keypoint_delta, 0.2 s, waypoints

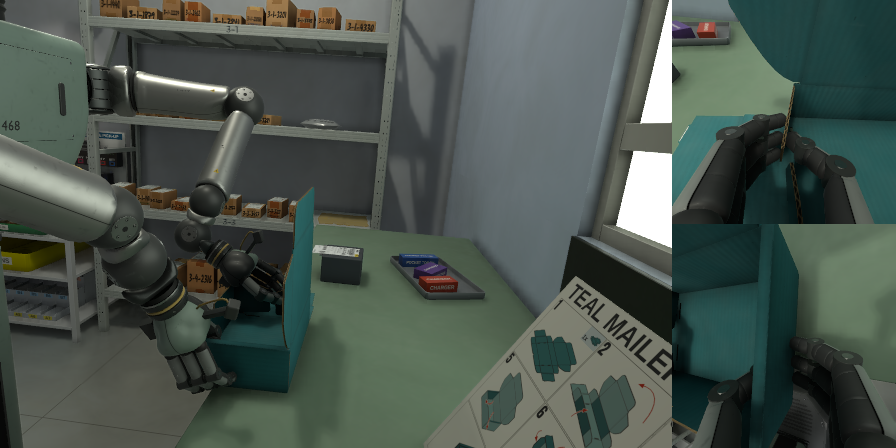R -160 390 590, 38 87 32, 6 33 -94, 9, tips 0 -11 143, 23 15 146, 0 15 145, -23 15 145. L -94 372 846, 85 52 -10, -11 0 -99, 0, tips 0 10 145, 23 -6 145, 0 -8 146, -23 -9 147. Base. Camera 1218, 2 23 97, 100 -7 0

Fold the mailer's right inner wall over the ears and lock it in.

R502498518499507487498506472t500495500i500504500m500505500r500504500 L499476495499501493501501508t500505500i500495500m500494500r500495500 B500500500
